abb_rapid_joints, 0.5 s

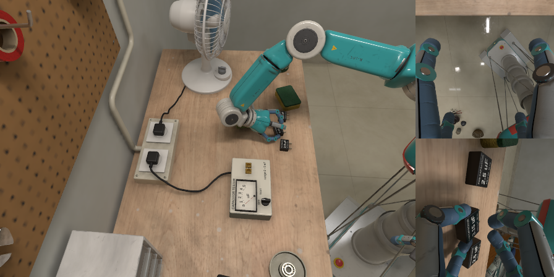R joints 76 83 -125 74 -38 100 58, 233 -529 37, -71 46 -53, 6 79 61, 32, tips 0 -31 123, 14 0 118, 0 14 118, -33 0 123. L joints 111 20 -72 74 -72 96 -11, 416 -49 258, 0 0 -100, 0 -100 0, 126, tips 0 73 123, 73 0 123, 0 -73 123, -73 0 123. Torso joints 466. Camera 753 -241 814, -32 -45 -83, -77 64 -4
T_ROB_R: MoveAbsJ [76.4,83.3,-124.6,73.7,-38.3,99.6,58.0], vmax, fine, tool0;
T_ROB_R: g_MoveTo 32.4;
T_ROB_R: Set_thumb [0.0,-31.5,122.7];
T_ROB_R: Set_index [14.5,0.0,117.9];
T_ROB_R: Set_middle [0.0,14.3,117.8];
T_ROB_R: Set_ring [-32.9,0.0,122.7];
T_ROB_L: MoveAbsJ [110.5,19.7,-71.7,74.4,-71.5,96.0,-10.7], vmax, fine, tool0;
T_ROB_L: g_MoveTo 126.1;
T_ROB_L: Set_thumb [0.0,72.7,123.1];
T_ROB_L: Set_index [72.8,0.0,123.1];
T_ROB_L: Set_middle [0.0,-72.8,123.1];
T_ROB_L: Set_ring [-72.8,0.0,123.1];
Set_torso [465.9];

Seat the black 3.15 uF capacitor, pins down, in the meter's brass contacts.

T_ROB_R: MoveAbsJ [93.2,95.1,-121.0,90.0,-49.9,94.2,76.7], vmax, fine, tool0;
T_ROB_R: g_MoveTo 17.2;
T_ROB_R: Set_thumb [0.0,-16.9,117.9];
T_ROB_R: Set_index [11.9,0.0,116.4];
T_ROB_R: Set_middle [0.0,11.8,116.4];
T_ROB_R: Set_ring [-10.8,0.0,114.8];
T_ROB_L: MoveAbsJ [110.5,19.7,-71.8,74.2,-71.5,96.0,-10.8], vmax, fine, tool0;
